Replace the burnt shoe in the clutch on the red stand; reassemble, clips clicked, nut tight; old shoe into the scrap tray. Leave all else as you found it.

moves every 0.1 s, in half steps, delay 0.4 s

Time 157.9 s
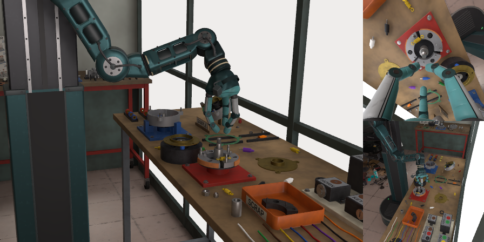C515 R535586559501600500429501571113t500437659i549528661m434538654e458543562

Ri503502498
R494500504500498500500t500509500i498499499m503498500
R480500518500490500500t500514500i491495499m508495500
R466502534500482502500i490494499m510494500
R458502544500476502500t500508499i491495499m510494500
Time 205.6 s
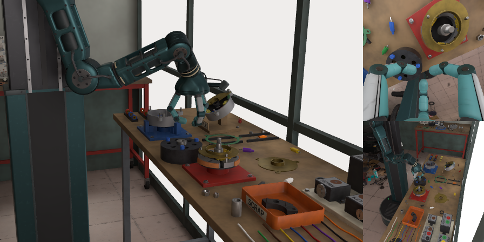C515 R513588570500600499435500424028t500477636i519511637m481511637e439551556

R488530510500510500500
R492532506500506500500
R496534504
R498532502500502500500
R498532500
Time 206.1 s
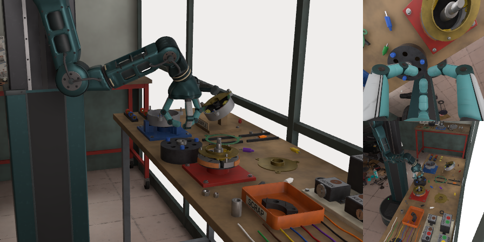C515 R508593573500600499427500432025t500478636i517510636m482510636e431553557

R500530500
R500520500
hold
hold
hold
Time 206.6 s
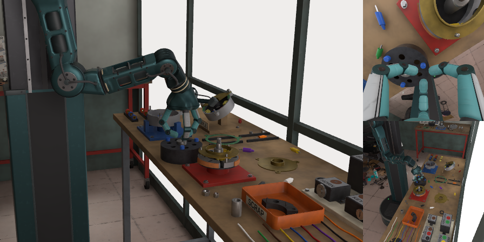C515 R507602574500600499425499433026t500478637i518511637m482511637e429553557

R500512500
R502526500502500498500
R500530500
R500524500
R500514500
hold
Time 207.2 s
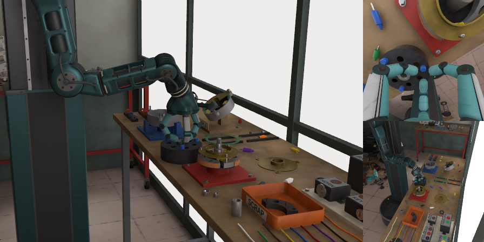C515 R508605574500600500425500433026t500478637i518511637m482511637e429553557

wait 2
Rt500505500i495497500m504497500
hold
Rt500505500m505497500
Rt500504500i495497500m505497500
Rt500504500i495497500m505497500
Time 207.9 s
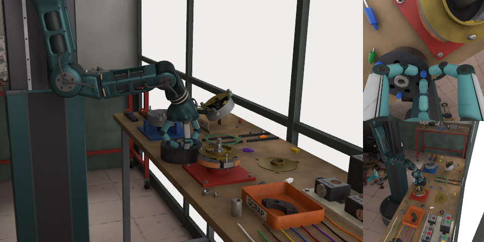C515 R508609574501600500425501433026t500479637i518511637m482511637e428553557

Rt500504500i495497500m505497500
Rt500502500i499500499m500500499
Rt500508494i488493490m512493490
Rt500516486i478487477m522487478
Rt500521480i472484468m528484468
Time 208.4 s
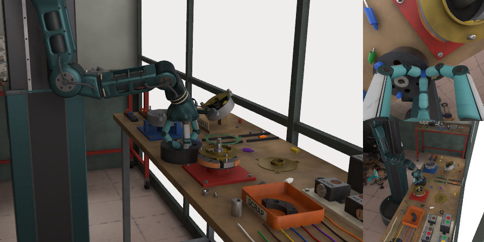C515 R508608574501600500425501433010t500486637i511506638m488507637e428553557

Rm528484469
Rt500520482i473484469
R498496500
R498486498t500520481i473485470
R500466500t500521480
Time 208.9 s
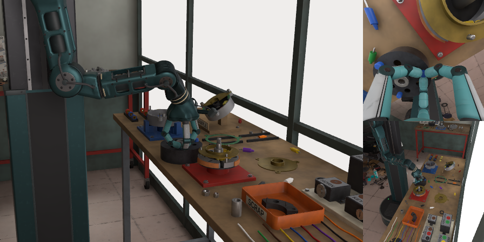C515 R508608574501600500425501433008t500488636i510506636m488507636e428553557

R502440500
R508422492500498500500
R520416478500496500500
R538434458500494500500
R556466438500492502500
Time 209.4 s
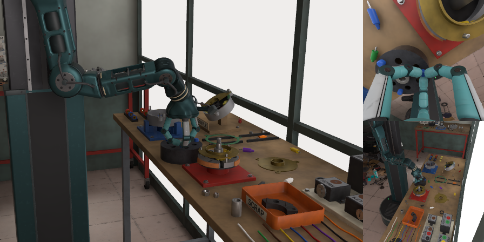C515 R507603574501600500425501433008t500487637i510506636m489507637e429553557

R568490424500492502500
R574498420500490500500
R572500420500490500500
R570500420498490500500
R564512428498492500500
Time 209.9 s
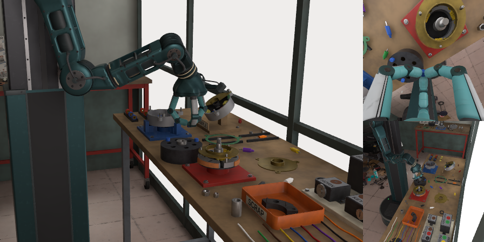C515 R516588564500600500429501430008t500487637i510506636m489507637e442550554

R556532438500492498500
R538546458
R518548480
R502534496t500521479i473485471m528484468
R496516502
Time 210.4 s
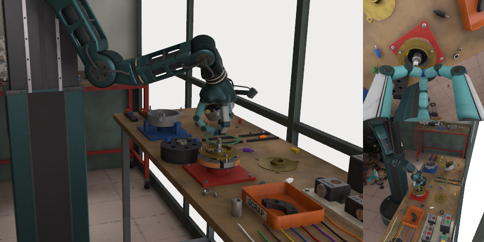C515 R533590544500600500435500424008t500487637i510506636m489507637e460542545

R498504502
hold
hold
R500506498
R500512498498500502500
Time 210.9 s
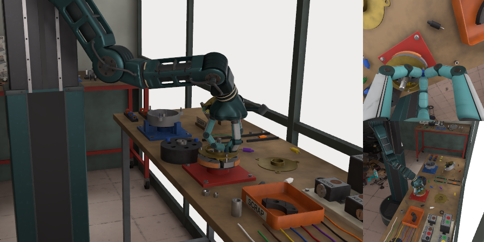C515 R537598540501600501436501423008t500487637i510506636m489507637e461541544

R498516500
R500514500
R498512500i473486472
hold
hold
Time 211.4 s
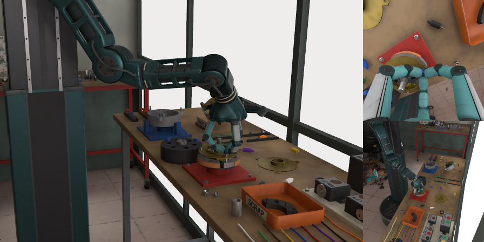C515 R537600540500600499436500423008t500487637i510506636m489507637e462541544

R498514500
R498524500
R498532500
R498538500t500520480i473484469m528484469
R498538500
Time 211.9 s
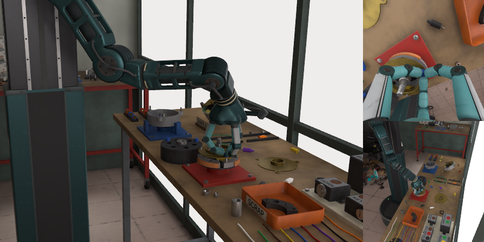C515 R537601540500600500436500423008t500487637i510506636m489507636e462541544

R498538500
Rt500520482i473484471m528484471
hold
hold
R498528500t500511492i484491488m517490488
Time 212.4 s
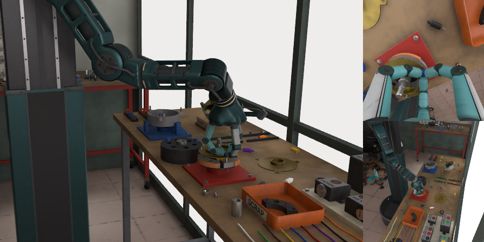C515 R537602540502600500436501423009t500487635i510506635m488507635e462540544

R498518500t500501500i499499500m501499500
R498510500t500499500i500500501m500500501
R498502500t500498500i501501500m499501500
R498498500t500497500i502501500m498501500
Rt500496500i503502500m497502500
Rt500494501i507504501m495503501
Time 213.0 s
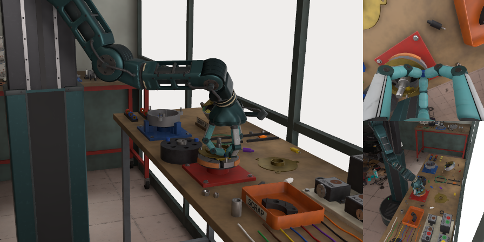C515 R537602540501600500436500423009t500487635i510506635m488507635e462541544

R500494500m495503501
R500472500
R500448504500496500500
R490438528500480500500
R482442556500462500500
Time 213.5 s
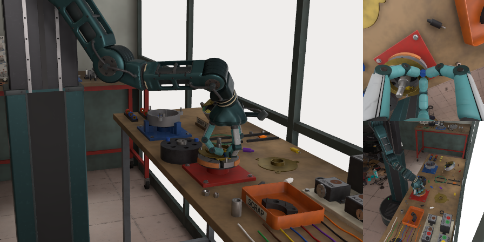C515 R537602540500600500436500423019t500481635i515508635m485509635e462541544

R472464580500446500500
R470486592500438500500
R468500596500434502500
R468500596500434502500
R468500596502434502500
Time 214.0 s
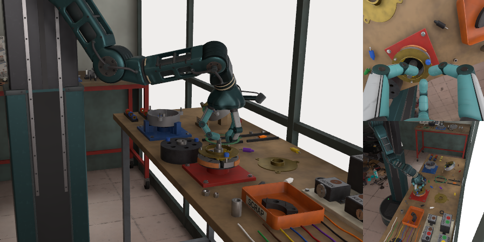C515 R535589547501600499450500413025t500479636i518510636m482510636e461541547

R468500596502434500500
R466502596502432500500
R468508596500434500500
R472532584500444502500
R478558564500456502500
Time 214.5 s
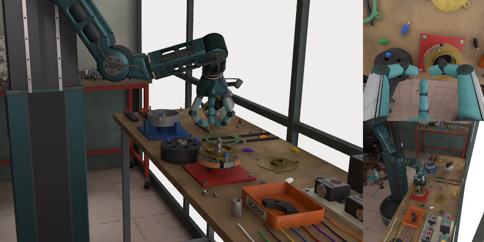C515 R527589572500600499507499400025t500479636i518510636m482510636e462541556

R488568534502474502500
R496560512
R500536500
hold
hold
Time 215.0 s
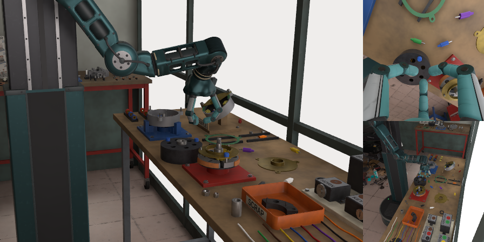C515 R520597593500600499553499415025t500479636i518510636m482510636e464539565

hold
R496512500
R494526500498502500500
R494530500
R496524500
